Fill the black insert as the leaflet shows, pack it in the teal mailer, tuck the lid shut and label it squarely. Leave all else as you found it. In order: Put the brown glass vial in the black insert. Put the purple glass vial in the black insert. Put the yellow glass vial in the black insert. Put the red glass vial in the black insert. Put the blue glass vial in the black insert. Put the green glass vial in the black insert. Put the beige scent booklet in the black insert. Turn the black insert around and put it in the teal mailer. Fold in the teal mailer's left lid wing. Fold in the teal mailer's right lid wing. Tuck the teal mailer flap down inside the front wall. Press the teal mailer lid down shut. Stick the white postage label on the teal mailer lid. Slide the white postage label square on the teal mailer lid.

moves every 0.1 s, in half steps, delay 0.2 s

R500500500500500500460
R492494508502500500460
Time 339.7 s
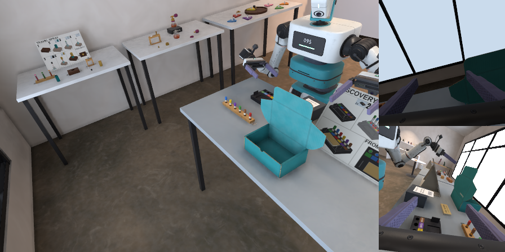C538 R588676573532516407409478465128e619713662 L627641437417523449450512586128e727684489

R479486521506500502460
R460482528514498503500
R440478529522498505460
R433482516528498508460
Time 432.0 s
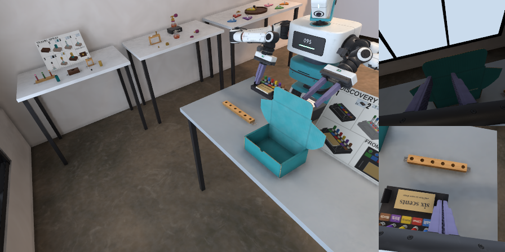C538 R575689578468593481449500586002e555639653 L602650461421547462459503591049e724646471

R496454434498502500500e504454438 L477532587509504490500
R496460438e507452446 L482530575506504492500
R497472456e508466464 L489518553504504494500
R499484478498500500500 L496508528
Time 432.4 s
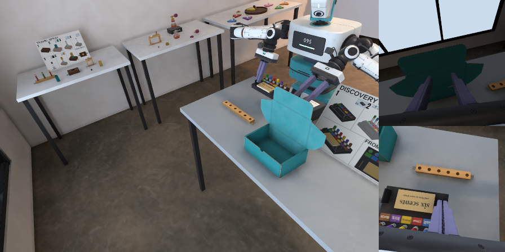C538 R574679566468593482450500587002e556628641 L597656478423554467462501592049e704659468

L500502508
hold
L500500500
B499500499
B494500493
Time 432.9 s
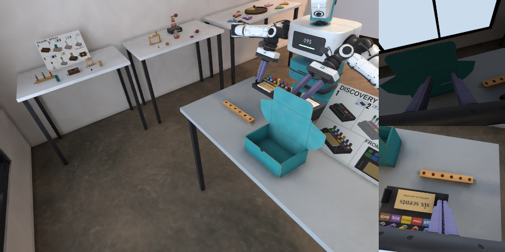C538 R573677563467593481450500587002e556626639 L596657481423556469463500593049e701660468

B484500483
B473501471
R504498504 L502496504 B464501460
B455502450
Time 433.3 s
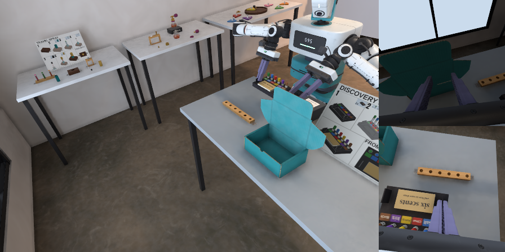C538 R577678571467593483455500589002e564626648 L596658488422556473467500595049e700661470

L500500502 B448503442
L502498502 B442503436
B438504431
R502498502 B435504428
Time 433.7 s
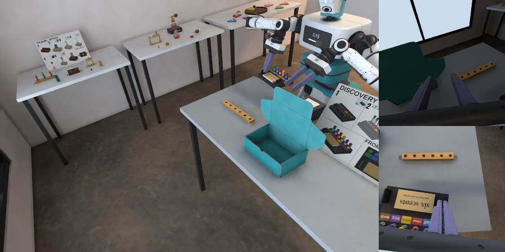C538 R594678598464593489471500596002e594626676 L598658514418556487484500599049e697661477

B434505427
B435505428
L500500500 B438504431
B442503435
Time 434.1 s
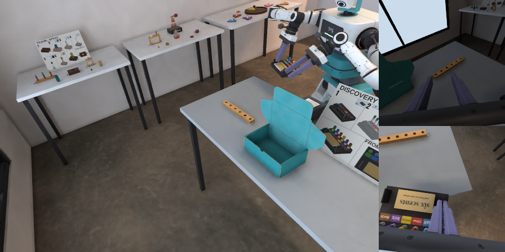C538 R623678628463593497493500600002e640626704 L607657545417556505507500600049e695661487

B448503441
L500500498 B455503450
B463502459
R498500498 L498502498 B473501469
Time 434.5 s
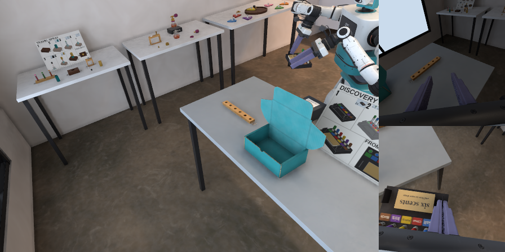C538 R650677647462593504511500599002e681626718 L620657568419556520525500597049e695661495

R498500498 B483500480
R496500498 L498502498 B493500491
R496500498 L498502496 B502500494
B509500488
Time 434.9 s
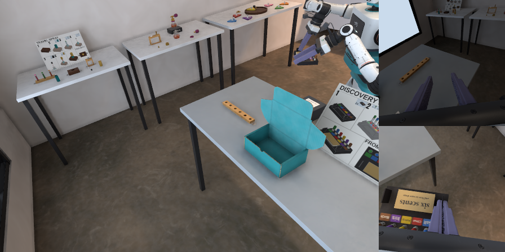C538 R661677652463593507518500598002e696626721 L625657575421556526531500595049e696661497

B516499476
L498502504 B522499465
B528499456
R500500502 L498500502 B533498448
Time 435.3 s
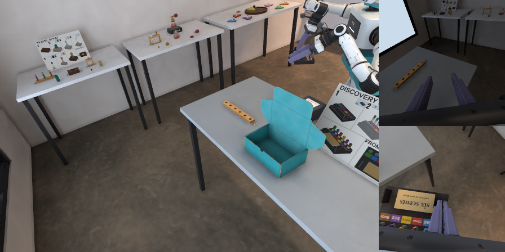C538 R657677660463593509525500597002e697626727 L616657586423556531538500593049e682661503

B538498440
B542497434
L500500502 B545497429
B547497425
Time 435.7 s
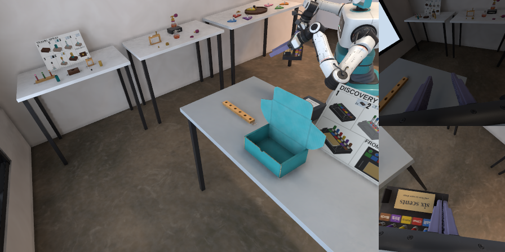C538 R650677683466593516542500591002e702626741 L597657617430556544554500584049e647661524

B549497423
B549496422
B549496423
B547496426
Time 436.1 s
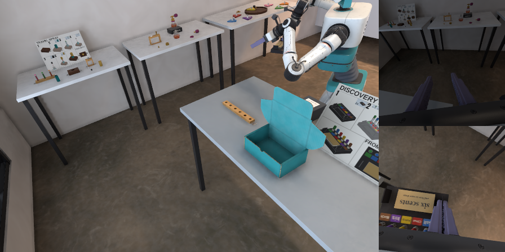C538 R648677713470593523562500579002e712626757 L581658662442556560572500569049e607661560

B545497429
B542498434
B538498440
B533498448
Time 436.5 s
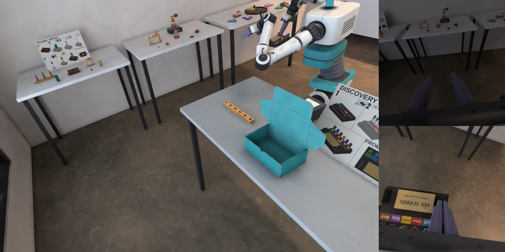C538 R653678741476593529578500563002e725626770 L576658706457556571585500552049e579661601

B528499456
B522499465
L500500496 B516500475
R500498498 B509500485
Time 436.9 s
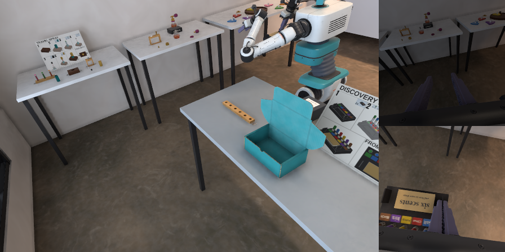C538 R659678758481593532586500552002e735626777 L578658734467556576592500539049e567661629

R498498498 L498498496
hold
hold
hold
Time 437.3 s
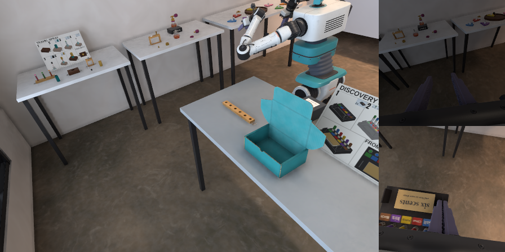C538 R661678761481593532587500549002e737626778 L578657739469556577593500537049e565661634

hold
hold
hold
B506500500
B518500500
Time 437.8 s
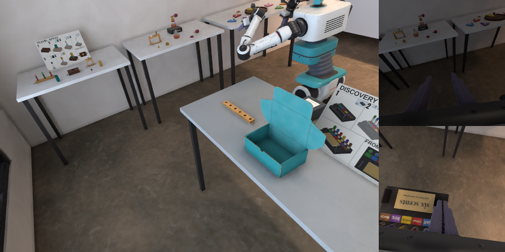C538 R660678761481593533587500549002e736626778 L578657739469556577593500537049e565661634

B534500500
B546500501
B553500501
B552500501
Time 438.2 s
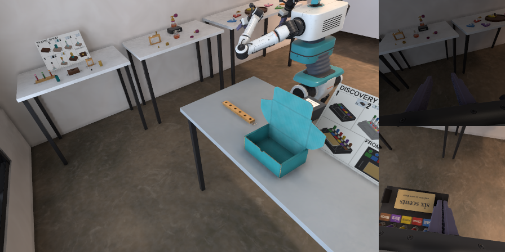C538 R656677770481593533587500549002e730626789 L574657747469556577593500537049e558661645

B545500500
B534500500
B518500500
B506500502
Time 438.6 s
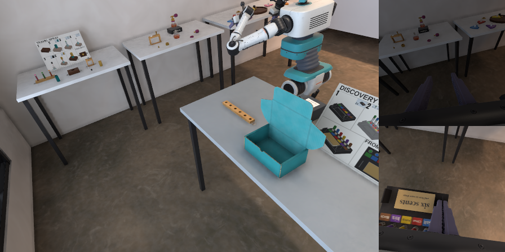C538 R645678787482593532587500549002e721626804 L563658765469556577593500537049e550661659

B503500505
B509500511
B516500518
B523501524
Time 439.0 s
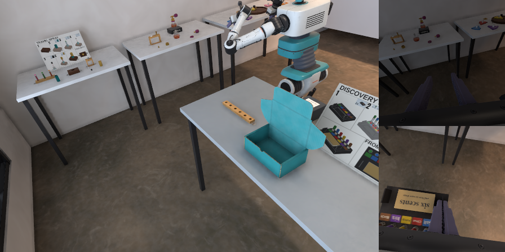C538 R641677791481593533586500550002e716626810 L560657768468556577592500538049e547660663

L498500500 B528501529
B533501534
R498500500 B537501540
L500502500 B542502545
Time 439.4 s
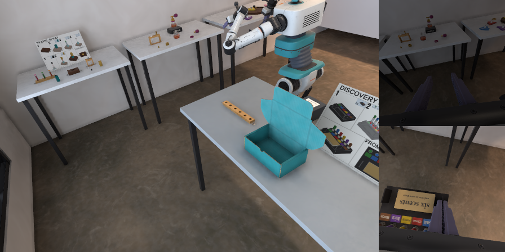C538 R630677796479593531583500556002e704626819 L550657767463556574590500544049e545660662

B547502550
B551502554
L498500500 B554503559
B558504562
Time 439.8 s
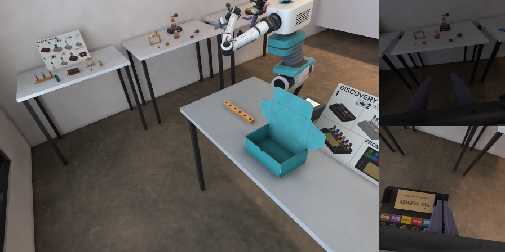C538 R606677803475593528574500567002e676626836 L530657764453556569583500556049e540660659

B561504566
L498502500 B564504569
B566504571
R498498498 B568504573
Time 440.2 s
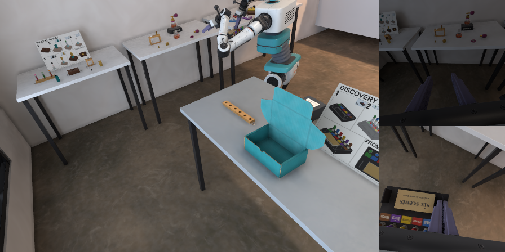C538 R565678808470593522558500581002e621626857 L501657753439556557569500573049e532660651

B570505576
B571505577
B571505577
B572505578
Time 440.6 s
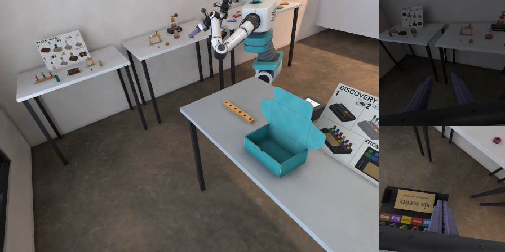C538 R523677803465593514538500593002e565626864 L473657735428556541550500587049e527660643

B572506578
B572506577
B571505576
B569504575
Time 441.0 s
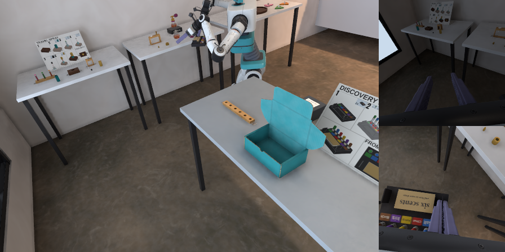C538 R486677791463593506518500598002e522626860 L451657713421556525531500595049e524660635

B567504573
B565504570
B562504567
B559504564
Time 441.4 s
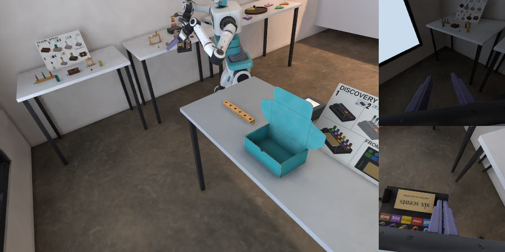C538 R450677768463593498494500600002e468626843 L434657685417556507508500600049e522660626

B556503561
B553503557
B549502552
B544502547
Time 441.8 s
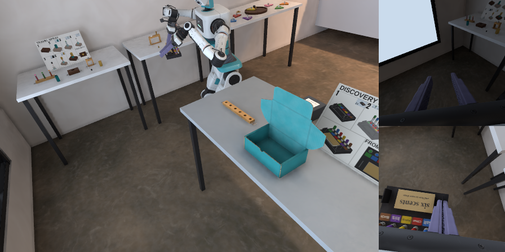C538 R421677739464593490472500596002e418626813 L424657654418556488486500599049e523660615

B539501543
R502498502 B535501538
L500500502 B530501532
B525501526
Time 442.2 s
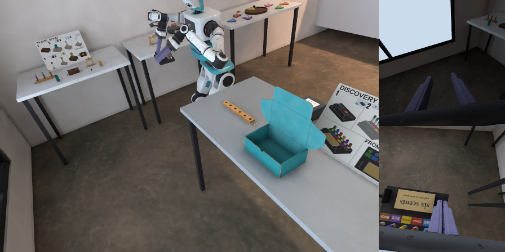C538 R407678719466593485460500592002e399626797 L421657635420556478473500596049e524660611

B519500521
B514500515
L500498502 B508500509
B504500503
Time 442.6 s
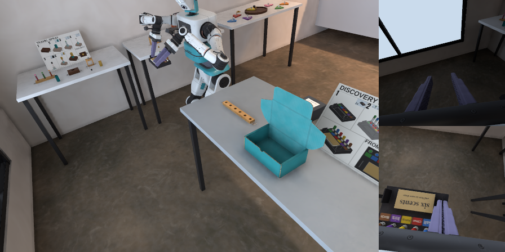C538 R399678706467593482453500588002e384626782 L420658623422556471465500594049e525660607

B506500500
R500500502 B515500500
B526500500
R496502498 B536500500
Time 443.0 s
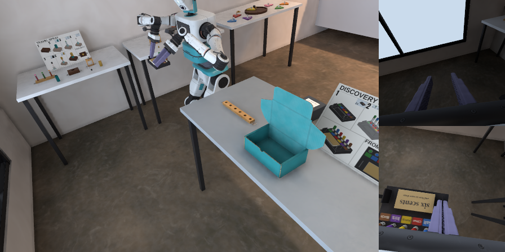C538 R397677703467593481451500587002e379626778 L419657621423556470464500593049e522660605

B544500500
B551500500
B557500500
B562500500
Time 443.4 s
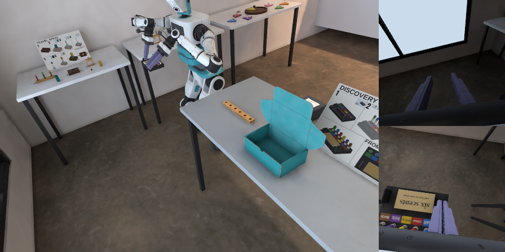C538 R382677694467593482451500587002e363626769 L404657612423556470464500593049e506660596

B565500500
B566500500
B566500500
B564500500
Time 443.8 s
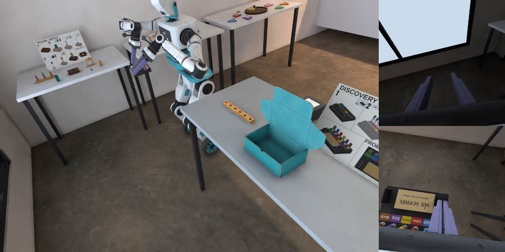C538 R358678680467593482451500587002e338626755 L380657598423556470464500593049e481661582

B561500500
B556500500
B550500500
B543500500
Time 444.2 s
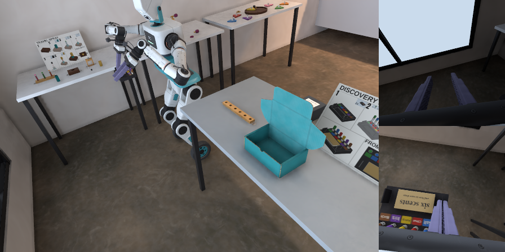C538 R333678666467593482451500587002e315626741 L355657584423556470464500593049e457661568

B534500500
B525500500
B515500500
hold
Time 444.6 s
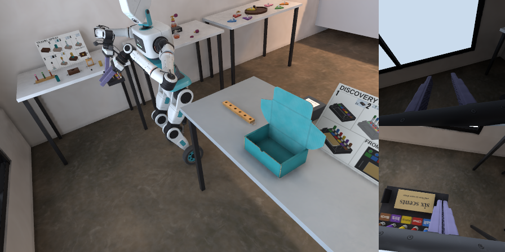C538 R318678658468593482451500587002e301626733 L339658575423556470464500593049e443661561

B504500504
B510500510
B519500517
B527500523
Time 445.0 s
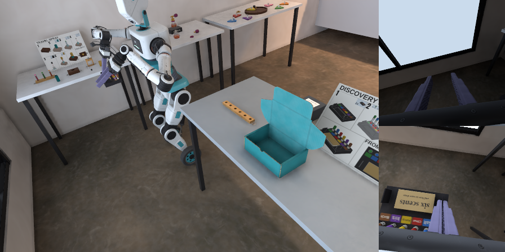C538 R316677655467593481450500587002e297626730 L338657574423556469463500593049e443660559

R500500498 L500502498 B535501530
B541502536
B546502541
B551502546
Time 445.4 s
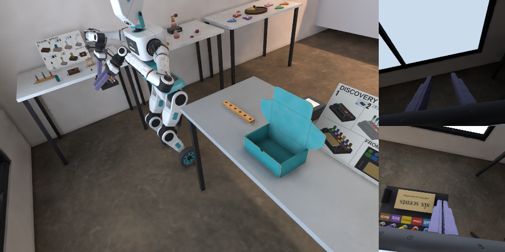C538 R308677641469593479444500583002e282626711 L337657561426556463456500590049e442660555

L500500500 B556502551
B560503555
B564504558
B567504560
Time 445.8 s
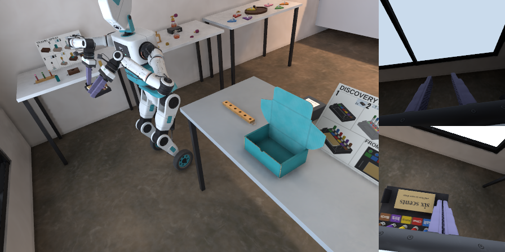C538 R298677616472593475434500575002e266626687 L337657541431556454445500583049e443660549

B568504562
B569504563
L502500500 B570504564
B570504563
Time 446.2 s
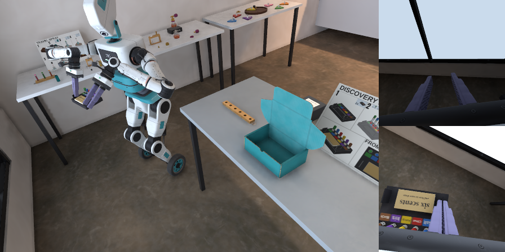C538 R290678574478593470420500560002e242626630 L344657508442556440428500570049e446660537

B568504562
B566504560
R502498500 B564503558
B561503555
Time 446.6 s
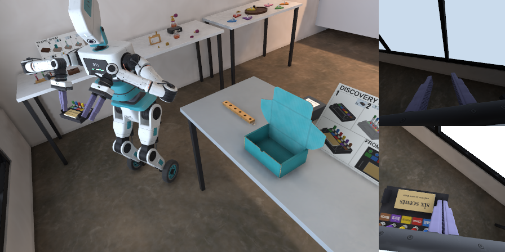C538 R290678533484593466410500543002e232626580 L356657479455556430416500555049e450660528

B556503551
B551502546
B545502541
B539501536
